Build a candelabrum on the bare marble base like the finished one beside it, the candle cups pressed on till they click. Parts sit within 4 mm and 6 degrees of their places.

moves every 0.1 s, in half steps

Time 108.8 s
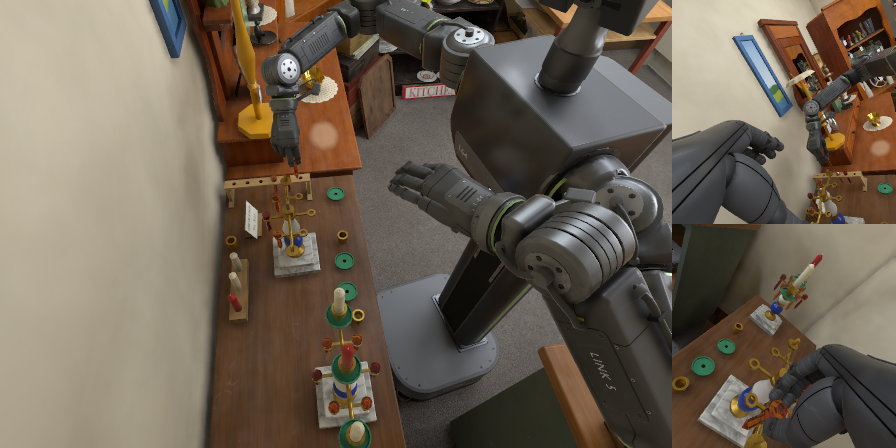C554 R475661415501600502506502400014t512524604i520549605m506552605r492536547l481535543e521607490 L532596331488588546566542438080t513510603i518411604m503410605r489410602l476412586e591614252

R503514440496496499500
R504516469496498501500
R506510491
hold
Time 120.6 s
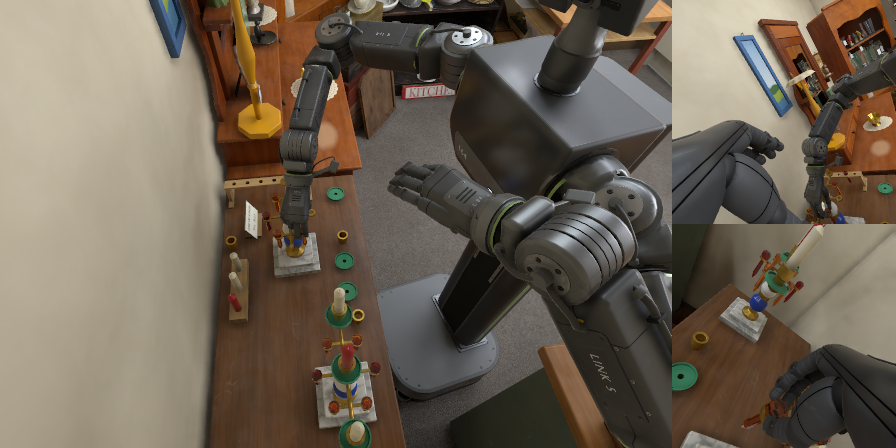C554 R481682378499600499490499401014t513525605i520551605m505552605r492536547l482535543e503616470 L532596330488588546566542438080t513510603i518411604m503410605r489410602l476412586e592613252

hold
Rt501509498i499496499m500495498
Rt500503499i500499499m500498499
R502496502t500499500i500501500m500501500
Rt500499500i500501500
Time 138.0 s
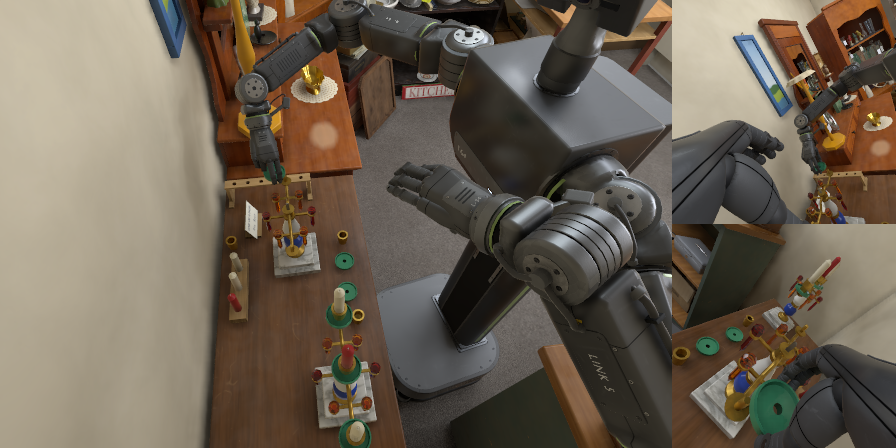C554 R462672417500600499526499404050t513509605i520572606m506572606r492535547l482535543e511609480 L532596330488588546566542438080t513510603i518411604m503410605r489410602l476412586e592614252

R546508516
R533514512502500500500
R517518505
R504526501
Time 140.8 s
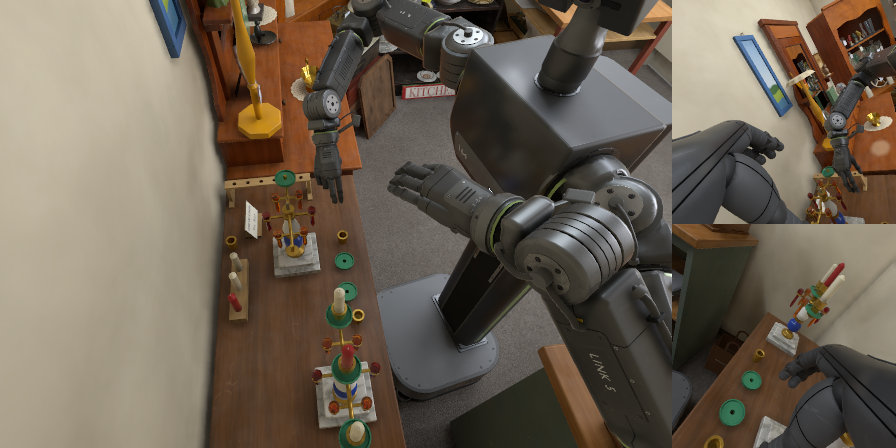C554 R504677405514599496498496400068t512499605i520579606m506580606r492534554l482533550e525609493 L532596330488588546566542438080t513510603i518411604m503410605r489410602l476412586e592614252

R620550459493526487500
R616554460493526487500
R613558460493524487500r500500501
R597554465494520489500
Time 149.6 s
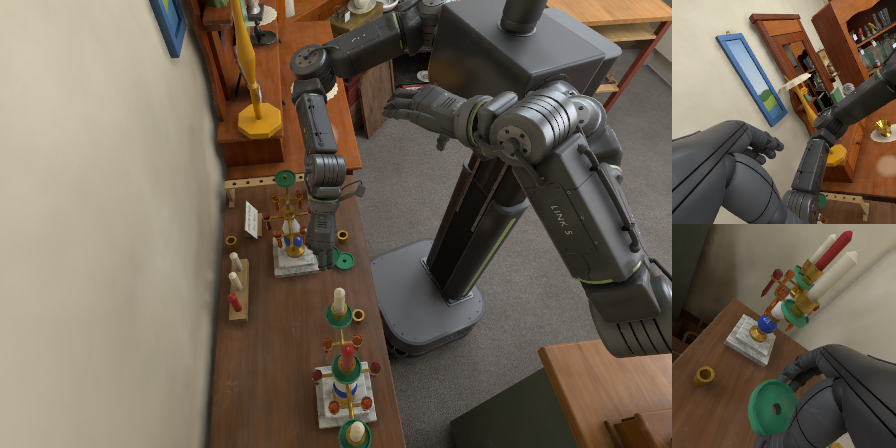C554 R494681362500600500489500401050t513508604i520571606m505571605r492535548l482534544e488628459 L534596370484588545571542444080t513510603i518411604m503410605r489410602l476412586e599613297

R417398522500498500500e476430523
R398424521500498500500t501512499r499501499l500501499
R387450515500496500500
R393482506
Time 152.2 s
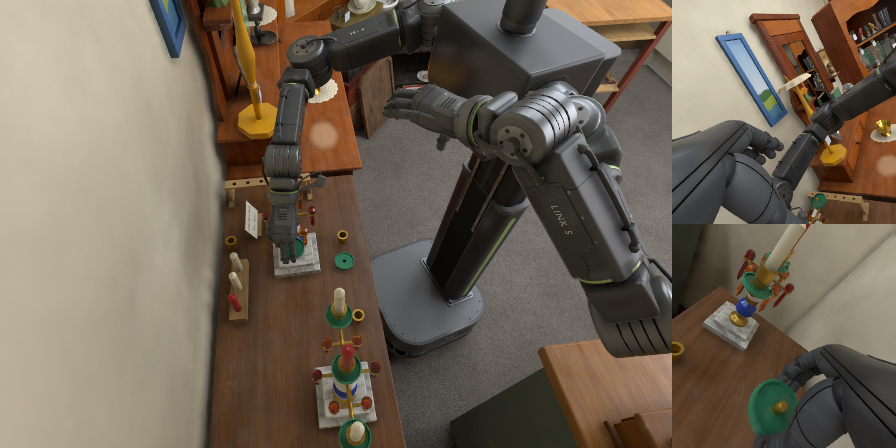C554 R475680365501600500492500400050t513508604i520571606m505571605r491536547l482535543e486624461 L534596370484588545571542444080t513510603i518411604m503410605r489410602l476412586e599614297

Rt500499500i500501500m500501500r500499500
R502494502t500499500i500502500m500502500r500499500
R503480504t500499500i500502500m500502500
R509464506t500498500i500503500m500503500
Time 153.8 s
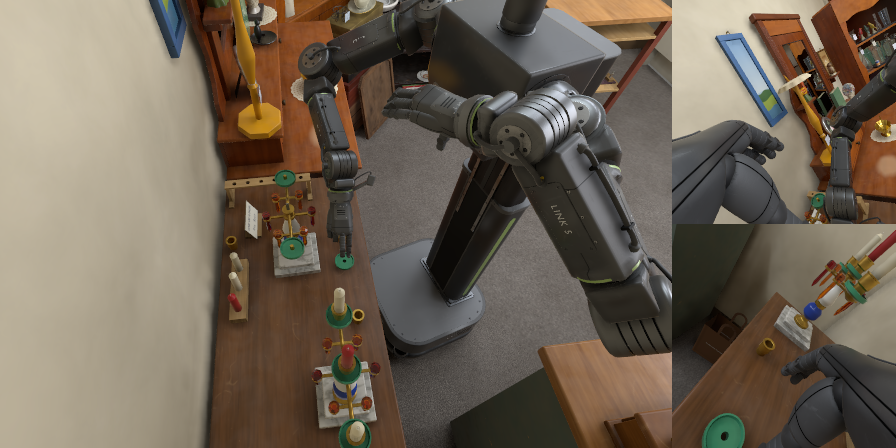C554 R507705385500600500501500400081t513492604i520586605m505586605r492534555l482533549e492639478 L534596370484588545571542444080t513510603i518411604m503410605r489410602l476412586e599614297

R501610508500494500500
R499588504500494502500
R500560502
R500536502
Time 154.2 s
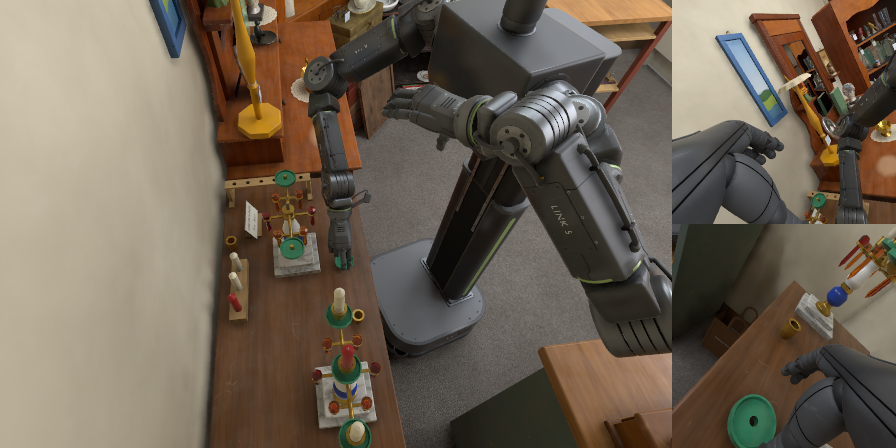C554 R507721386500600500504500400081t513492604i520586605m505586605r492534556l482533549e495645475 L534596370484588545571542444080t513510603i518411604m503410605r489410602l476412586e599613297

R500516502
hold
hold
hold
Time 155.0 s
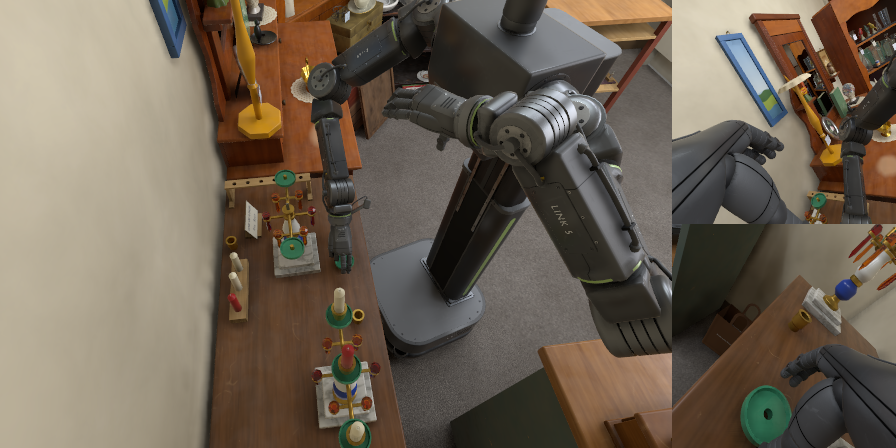C554 R507729386500600500505500400071t513499604i520583606m505581605r492534556l482532550e497648474 L534596370484588545571542444080t513510603i518411604m503410605r489410602l476412586e599613297

R500526502t500506500i500496500m500495500
R500518502t500506500i500496500m500495500
R502510502t500506500i500496500m500495500
Rt500506500i500496500m500495500
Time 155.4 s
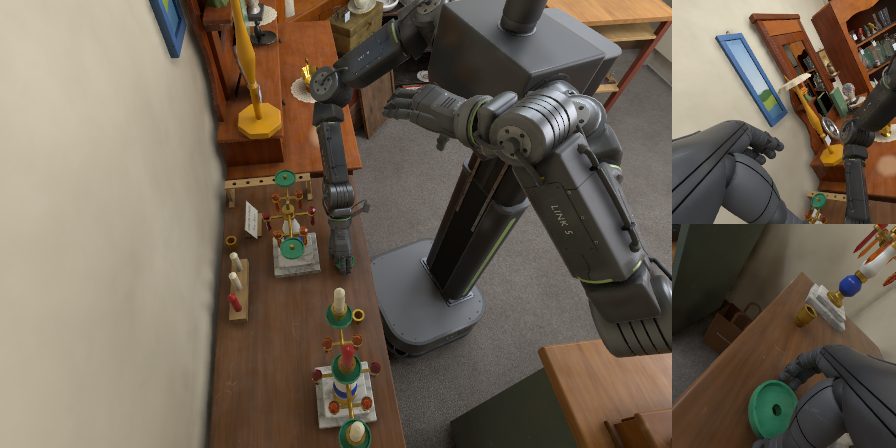C554 R507732386500600500505500400058t513505604i520577606m505575605r492534556l482532550e498650472 L534596370484588545571542444080t513510603i518411604m503410605r489410602l476412586e599613297

Rt500505500i500496500m500495500
Rt500505500i500496500m501495500
Rt500499500i500496500m501500500
Rt500499500i500496500
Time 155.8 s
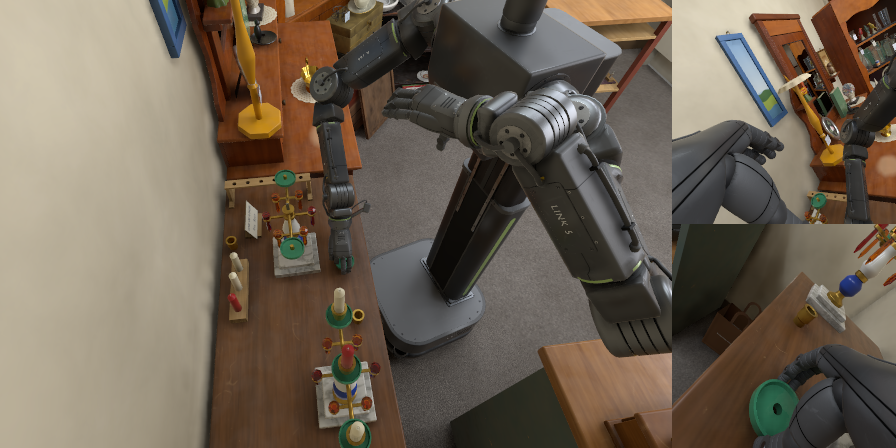C554 R507733386500600500505500400053t513507604i520573606m506573605r492534556l482532550e499650472 L534596370484588545571542444080t513510603i518411604m503410605r489410602l476412586e599613297

Ri500496500
Rt500502500i500501500m500499500
Rt500508500i500499500m500497500r500500499l500500499
R500498502t501513499i500497500m499494499r500500497l500500498
R500496502t501513499i500495500
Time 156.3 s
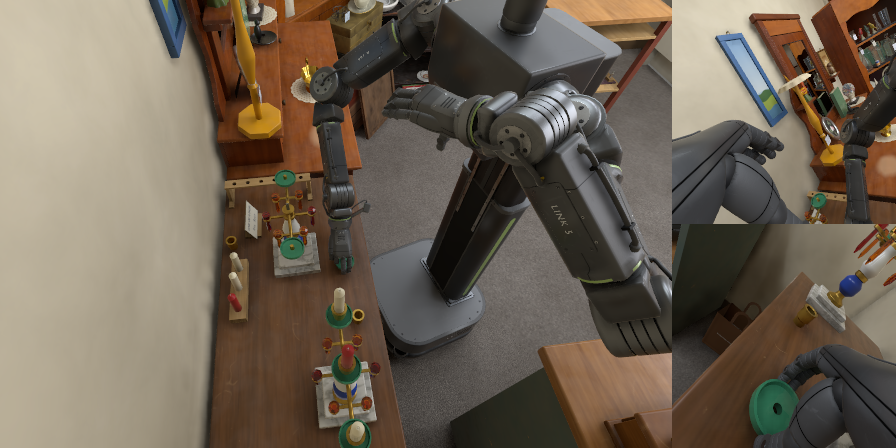C554 R507732386500600500505500400051t513509604i520572606m505572605r492534554l482533549e499650472 L534596370484588545571542444080t513510603i518411604m503410605r489410602l476412586e599613297

R500490502i499493500m500492499l501500498
R504472499500496500500t500512499r500500498l501500498
R507452493500492500500r500500498
R518426474502486500500r500500498l500500498
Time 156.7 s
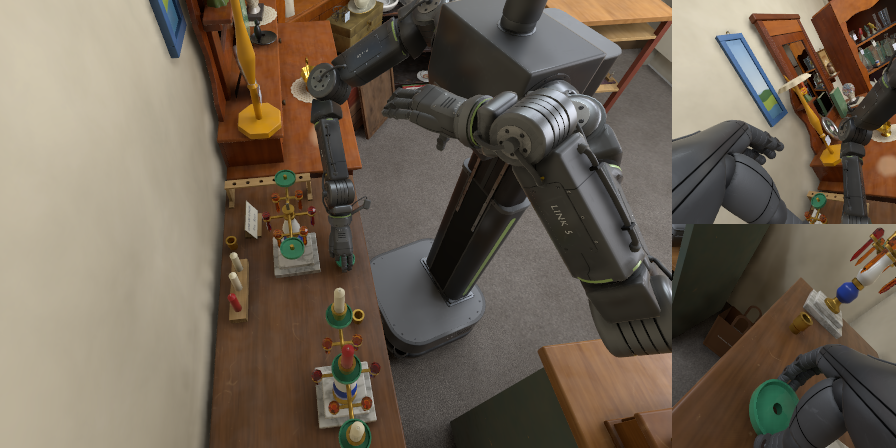C554 R507727385500600500507500400050t513509604i520572606m505572605r492533552l483533547e497648473 L534596370484588545571542444080t513510603i518411604m503410605r489410602l476412586e599613297

R525408459502482500500
R529394448502478500500r500500498l500500498e462432448
R522388447502478500500
R509384453502478500500
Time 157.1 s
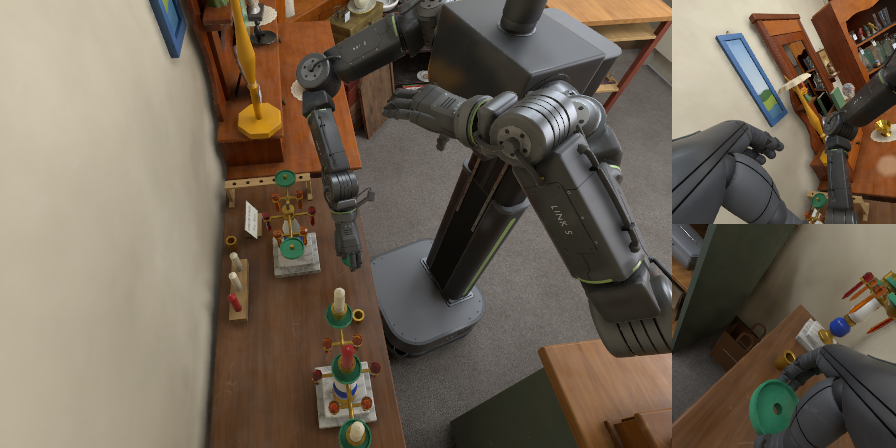C554 R511709376500600501520501402050t513509604i520571606m505572605r492533550l482533545e491637466 L534596370484588545571542444080t513510603i518411604m503410605r489410602l476412586e599614297

R495380462502480500500r500501498l500501499
R473380475500478500500
R457384486500478500500
R438392497500476500500
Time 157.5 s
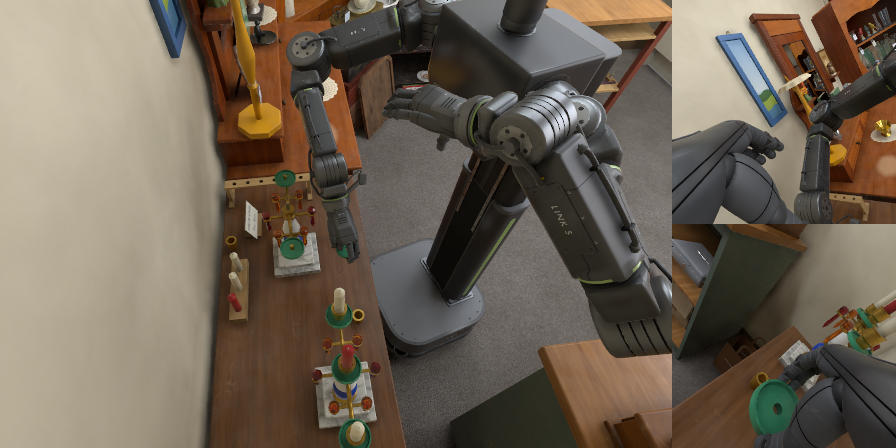C554 R506688371499600502533502406050t513509604i520571606m505572605r492534548l482534544e486622461 L534596370484588545571542444080t513510603i518411604m503410605r489410602l476412586e599614297

R424400508500476500500
R412412517500474500500
R403424525500474500500t500512499r500501499l500501499
R396436532500472500500
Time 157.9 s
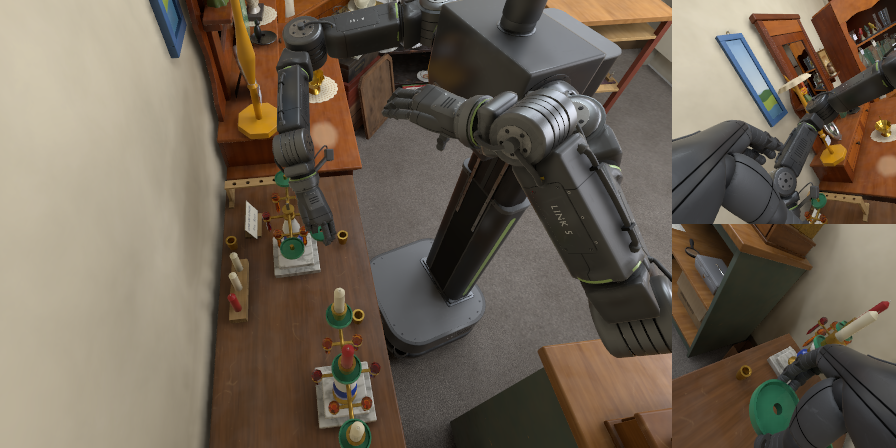C554 R492674373499600502545502411050t513509604i520571606m505572605r492534548l482534544e484615465 L534596370484588545571542444080t513510603i518411604m503410605r489410602l476412586e599614297

R393448537500470500500
R390460543500468500500
R393470547500470498500r499501499l500501500e501496485
R414486543500472498500e502498479
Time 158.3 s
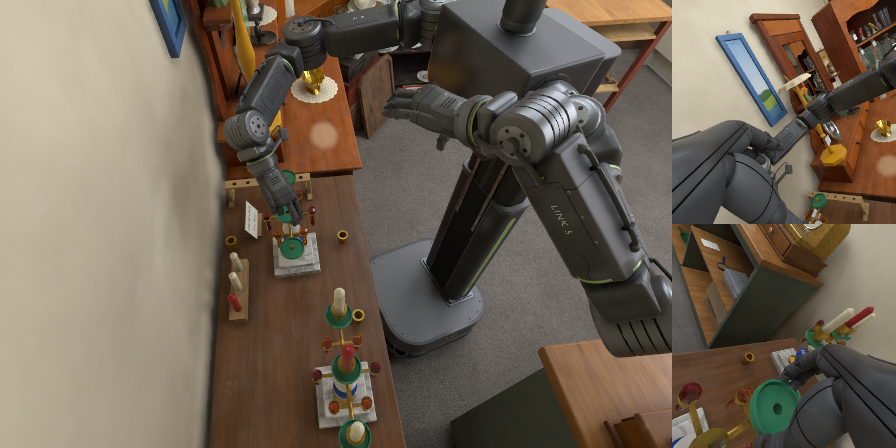C554 R471666381500600501563501422050t513509604i520571606m505572605r492535547l482535543e484614465 L534596370484588545571542444080t513510603i518411604m503410605r489410602l476412586e599613297

R444500535498474498500e502500479
R472510524498480500500e500502480
R488510514500488500500e502500487
hold
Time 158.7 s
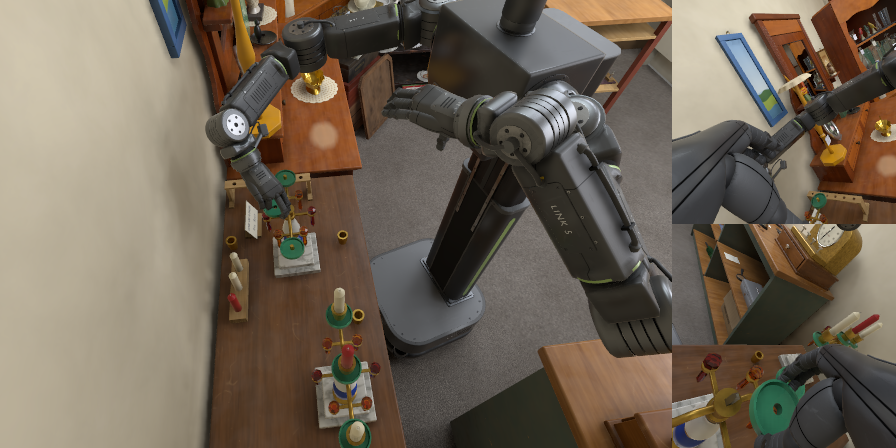C554 R465667385500600500571500430050t513509604i520571606m505572605r491536547l482536543e484614463 L534596370484588545571542444080t513510603i518411604m503410605r489410602l476412586e599613297

hold
R502500502500500502500
hold
hold
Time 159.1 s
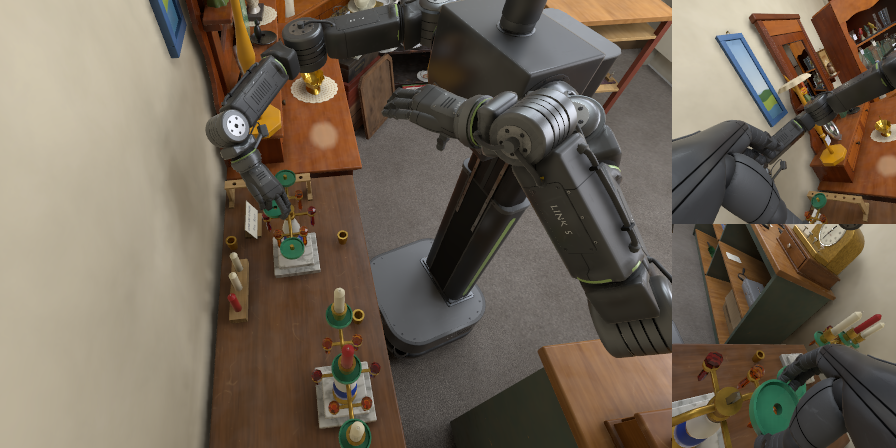C554 R465667385500600500571500430050t513509604i520571606m505572605r491536547l482536543e484614463 L534596370484588545571542444080t513510603i518411604m503410605r489410602l476412586e599614297

R513500516
R524500528
R532504539500500498500
R532506541
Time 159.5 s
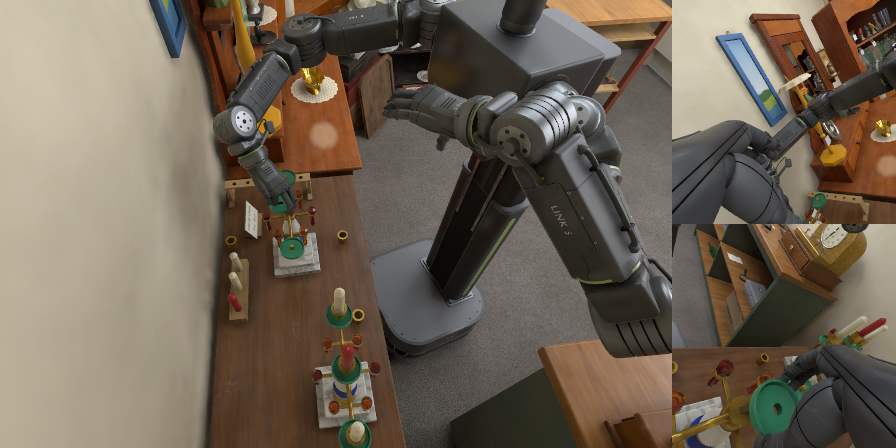C554 R468668388500600500571500430050t513509604i520571606m505572605r491536547l482536543e483614468 L534596370484588545571542444080t513510603i518411604m503410605r489410602l476412586e599614297

R524514530502500498500
R513518516
R505526507
R502530502
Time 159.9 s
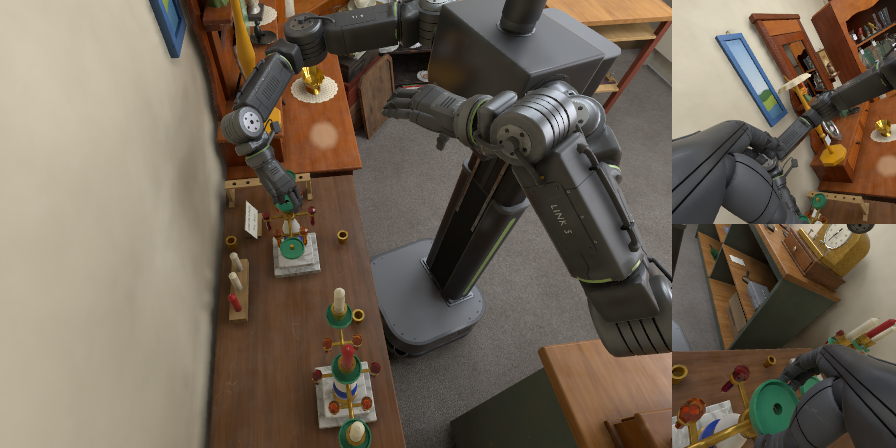C554 R471672392501600501571500430050t513509604i520571606m505572605r491536547l482536543e484616472 L534596370484588545571542444080t513510603i518411604m503410605r489410602l476412586e599614297

R502528502
R502520502
R501510504e502500498
hold
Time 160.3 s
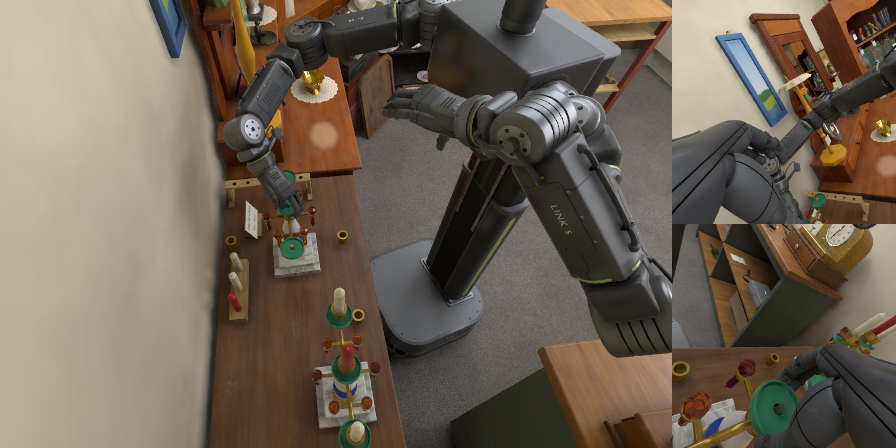C554 R471675392501600501571500430050t512509604i520571606m505572605r491536547l482536543e484618471 L534596370484588545571542444080t513510603i518411604m503410605r489410602l476412586e599614297

hold
hold
R502498502t500509499i500496499m500495499
R502496502t500503500i500498500m500498500
Rt500499500i500501500m500501500
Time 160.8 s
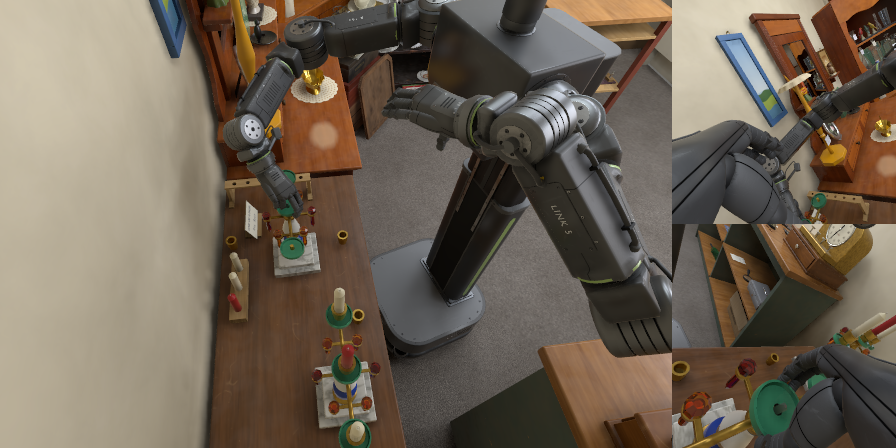C554 R471675392501600501571500430051t512508604i520571605m505572605r491536547l482536543e484618471 L534596370484588545571542444080t513510603i518411604m503410605r489410602l476412586e599613297

R502494502t500499500i500502500
R501480504t500499500i500502500m500502500
R502464502500502500500t500498500i500503500m500503500
R505456493507512495500t500493500i500506500m500506500r500499501l500499501
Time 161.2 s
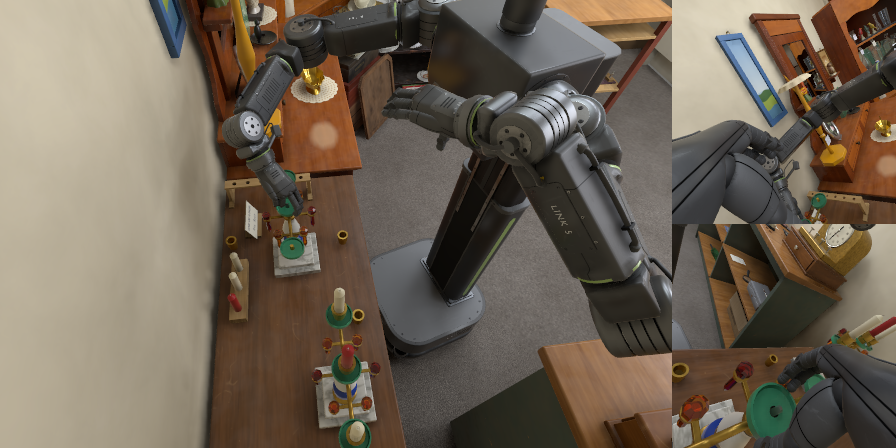C554 R471672392501600501571500430055t512506604i520574606m505574605r491536547l482536543e484616472 L534596370484588545571542444080t513510603i518411604m503410605r489410602l476412586e599613297

R512460479512522490500t500492500i500506500r500498503l500500502
R526470456514532487500i500503500r500499505l500499503
R541480435512540490500i500501500l501498505e498478458
R555492424507542495500r500500502l501499503e501486463
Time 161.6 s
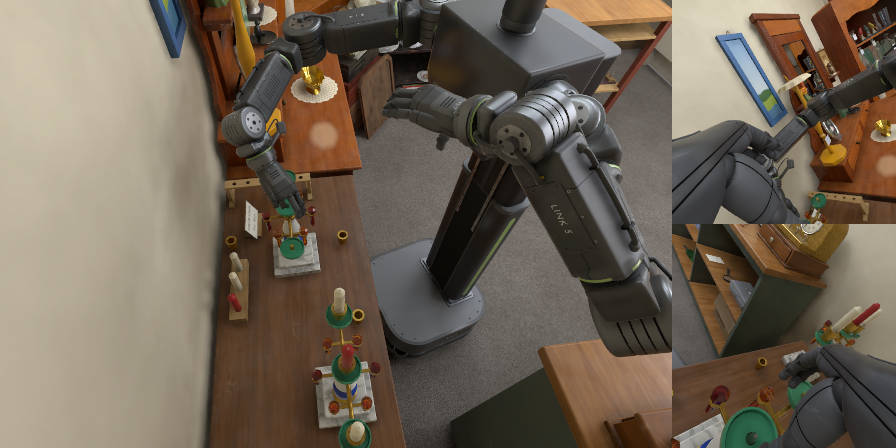C554 R475667385508599508558502418068t512499604i520579606m505579605r491534551l481534546e483613467 L534596370484588545571542444080t513510603i518411604m503410605r489410602l476412586e599613297

R563502423504544497500r500500502e502488465
R565516433500544498500l500500501e503496473
R564530439498546498500r500500502e503498471
R561544446498546498500l500500501e504500469
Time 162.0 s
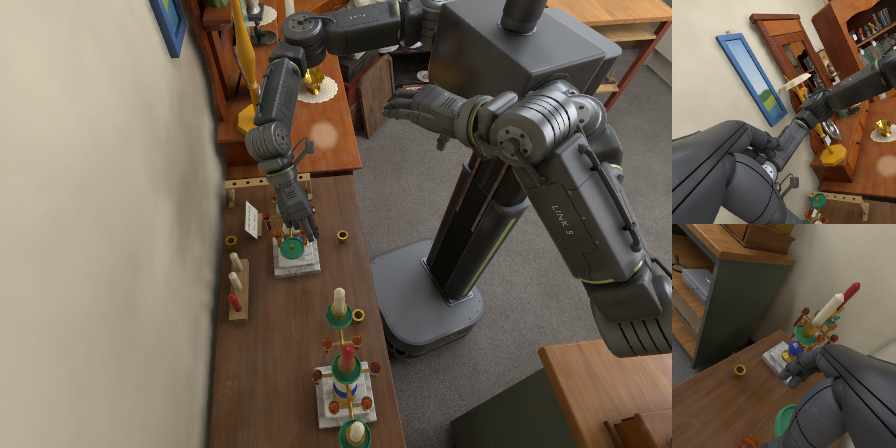C554 R486669372512599507534503406068t512498604i520579606m505579605r491534553l482534548e484611462 L534596370484588545571542444080t513510603i518411604m503410605r489410602l476412586e600613297

R560556450498544498500r500500502l500500501e505502464
R558568450497544496500
R558580450497544496500
R557590448497544494500
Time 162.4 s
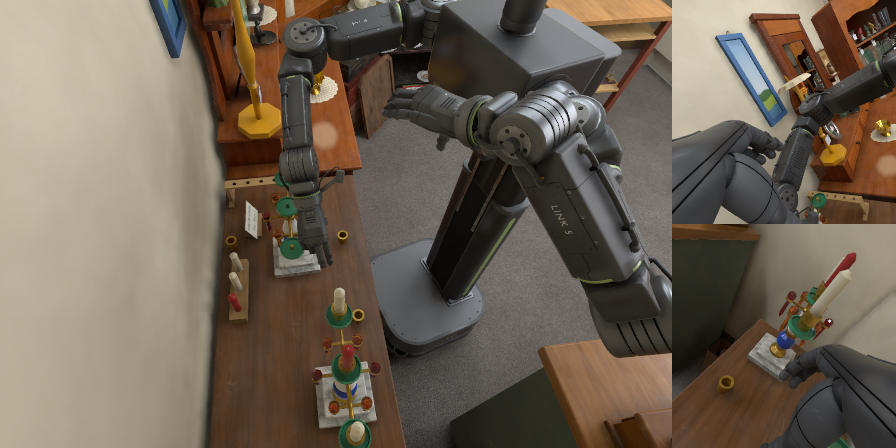C554 R495680362515599503507502400068t512498604i520579606m505579605r491534555l482534549e485612454 L534596370484588545571542444080t513510603i518411604m503410605r489410602l476412586e599613297

R557596446497542493500
R555600445497542493500
R552602443497542493500
R549606446495542493500
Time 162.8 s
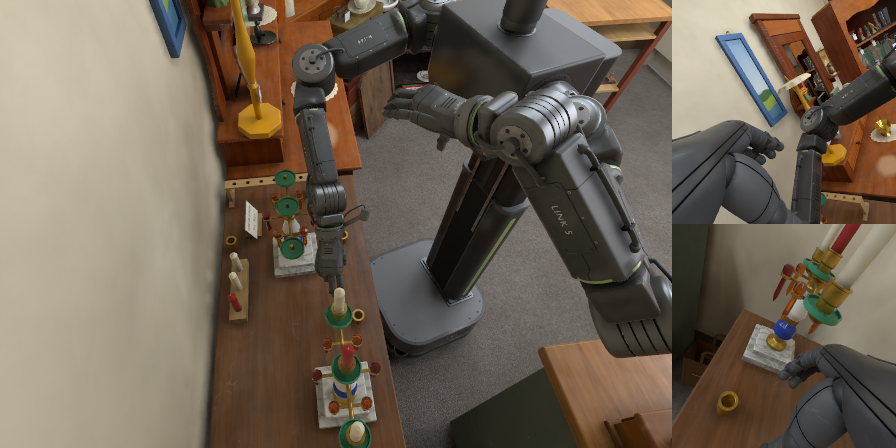C554 R505698352520598498481502402068t512498604i520579606m505579605r491534555l482534549e490621442 L534596370484588545571542444080t513510603i518411604m503410605r489410602l476412586e599613297

R544606453495542493500
R536596467495538495500
R526580479495530497500e561596490
R517556491496522499500e549574499
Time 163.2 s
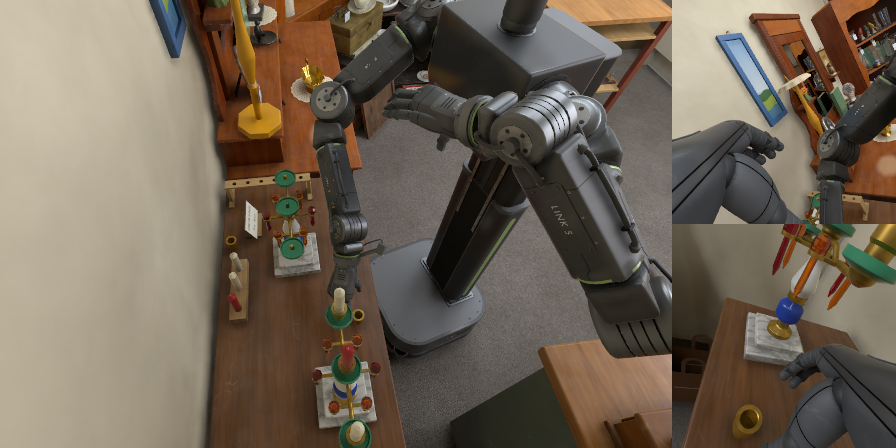C554 R512715344523597490460501409068t512498604i520579606m505579605r491534555l482534549e501640437 L534596370484588545571542444080t513510603i518411604m503410605r489410602l476412586e599613297

R508536499498514498500e535552503
R504518501e519528503
Re510514500
hold
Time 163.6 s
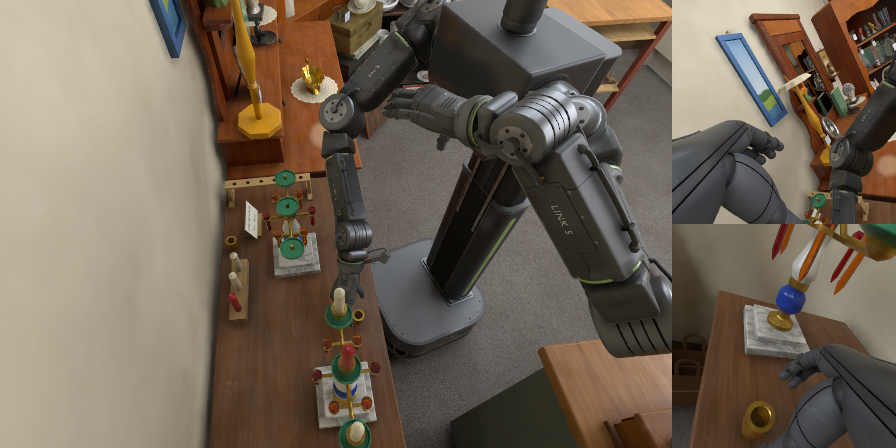C554 R513720343524596488454500411068t512498604i520579606m505579605r491534555l482534549e505646438 L534596370484588545571542444080t513510603i518411604m503410605r489410602l476412586e599614297

hold
hold
R505514503t500503500i500498500m500497500l501499501e512514500
R509528502t500505500i500496500m500495500e526530499
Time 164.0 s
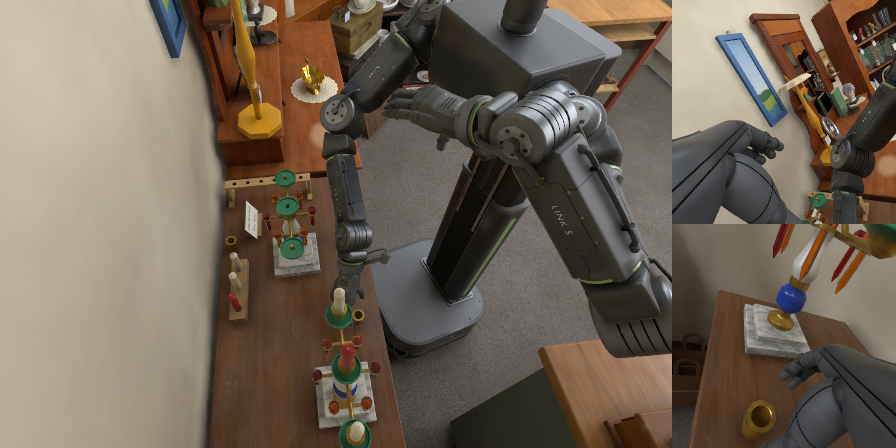C554 R513721343523597488454500411066t512500604i520578606m505578605r491534555l482533550e506647438 L534596370484588545571542444080t513510603i518411604m503410605r489410602l476412586e599613297

R510538500500500502500t500505500e536538497
R510538500t500505500i500496500m500495500e540536495
R508532500t500505500i500496500m500495500e534528496
R508522500t500505500i500496500m500495500e526520495
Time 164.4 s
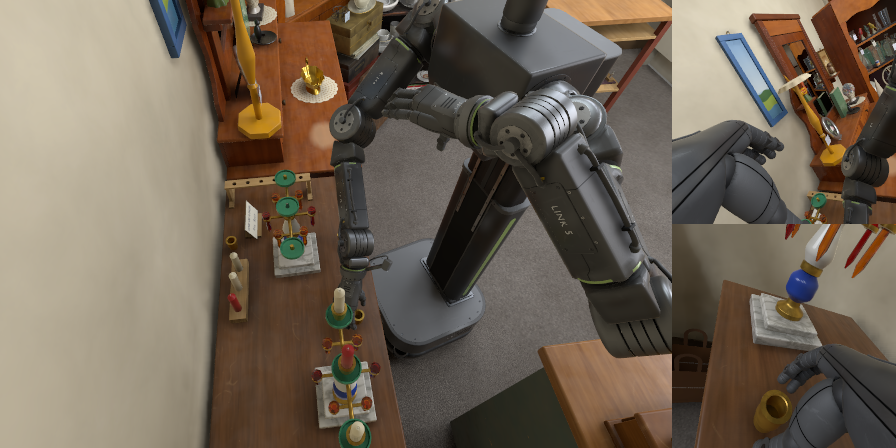C554 R514727343523597489454500411055t512505604i520574606m505572605r491534555l482533550e512653437 L534596370484588545571542444080t513510603i518411604m503410605r489410602l476412586e599613297

R504512501t500505500i500496500m500495500
Rt500505500i500496500m500495500
Rt500505500i500496500m500495500
Rt500504500i500495500m500495500
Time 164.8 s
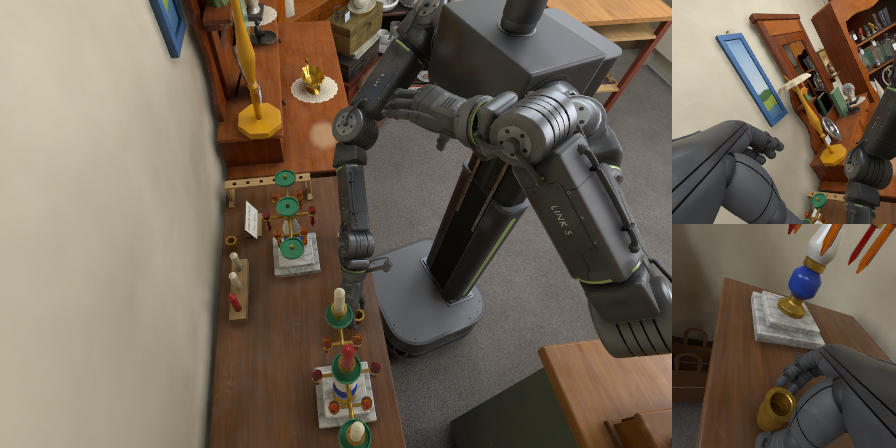C554 R514729342523597488454500411043t512512604i520568606m505565605r491534555l482533550e514655437 L534596370484588545571542444080t513510603i518411604m503410605r489410602l476412586e599614297

Rt500504500i500495500m500495500
Rt500504500i500495500m500495500
Rt500504500i500494500m500495500
Rt500504500i500494500m500495500
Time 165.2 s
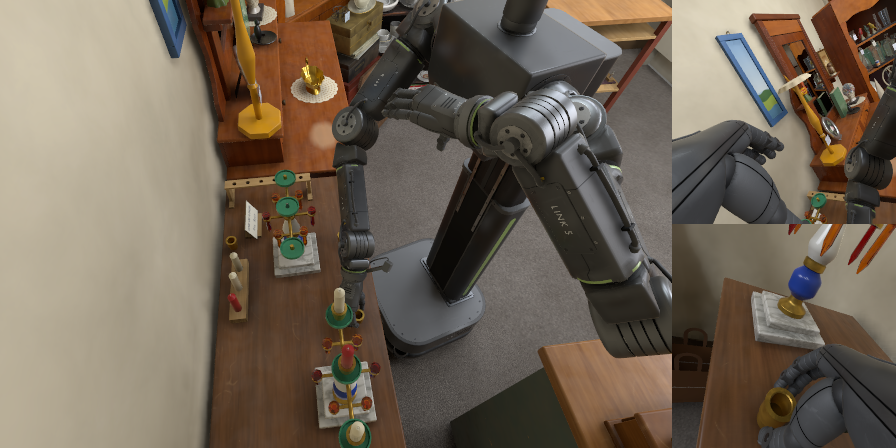C554 R515729342522597488454500411032t512516604i520561606m505559605r491534555l482533550e514655437 L534596370484588545571542444080t513510603i518411604m503410605r489410602l476412586e599614297

Rt500504500i500494500m500495500
Rt500504500i500494500m500494500
Rt500504500i500494500m500497500
Rt500499500i500494500m500500499
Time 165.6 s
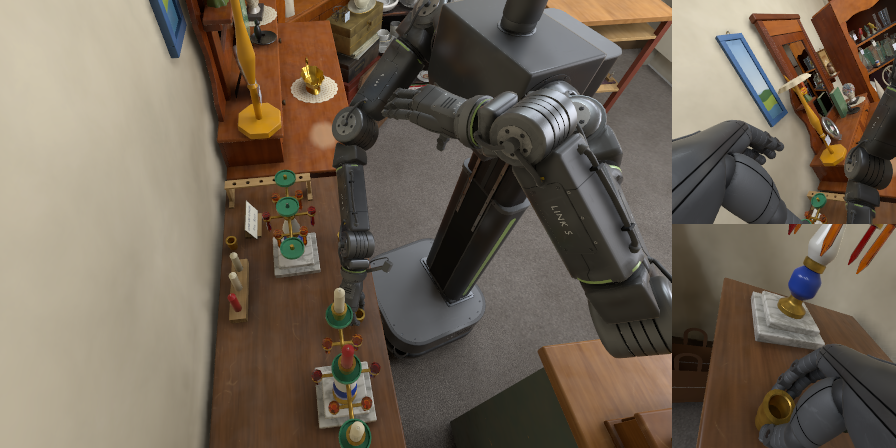C554 R515729342522597488454500411025t512518605i520556606m505556606r491534555l482533550e514655437 L534596370484588545571542444080t513510603i518411604m503410605r489410602l476412586e599614297

Rt501505499i500498499m500497499
R500498502t501510498i499497498m500495498r500500498l500500498
R500496502t501512498
R500488502i499496499r500500498l501500498e501504506
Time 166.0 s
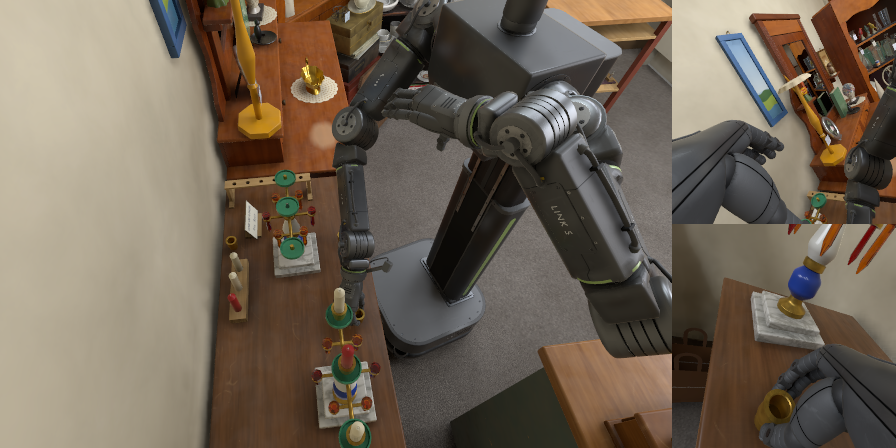C554 R514728342522597488454500411024t513519605i520556605m505555605r491534554l482533549e514655437 L534596370484588545571542444080t513510603i518411604m503410605r489410602l476412586e599614297

R499466504t501510498r500500498l501500498
R496440509m500495498r500500498
R483408519498498500500i499495499r500500498l500500498
R471388528i499494499m500494498r500500498l500500498
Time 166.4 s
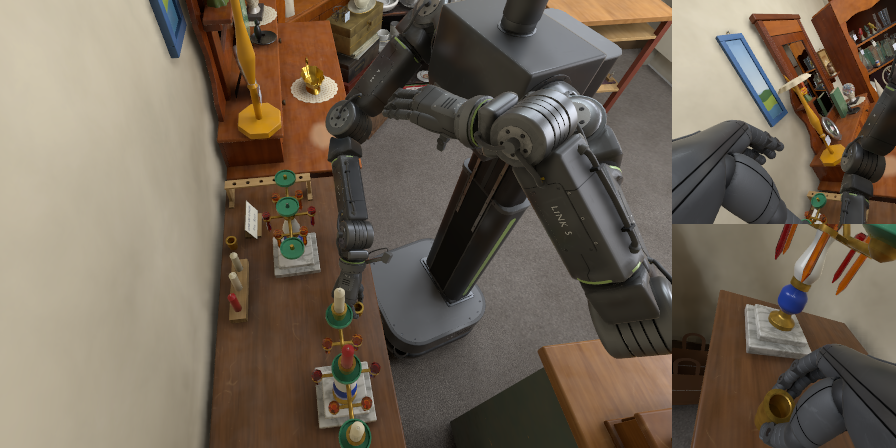C554 R513717344522597488454499411024t513519605i520556606m505555605r492534551l482533546e510654441 L534596370484588545571542444080t513510603i518411604m503410605r489410602l476412586e599614297

R460376534500496498500t500511497r500500498e429444546
R454374537t500513497i499493498m500493498r500500498l500501498e431436544
R452376538r500501498e437432543
R448378538r500501498l500501498e443432541
